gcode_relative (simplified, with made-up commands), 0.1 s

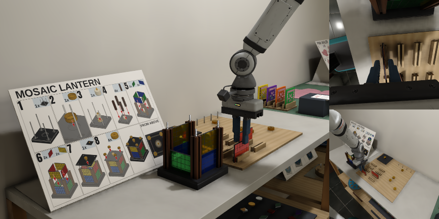R 510 139 73, 0 0 -100, 99 -14 0, 18. Camera 119 1107 423, 55 -80 -24, -83 -56 -2

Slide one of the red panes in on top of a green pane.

G91 G1 X0.3 Y-0.1 Z-5.4
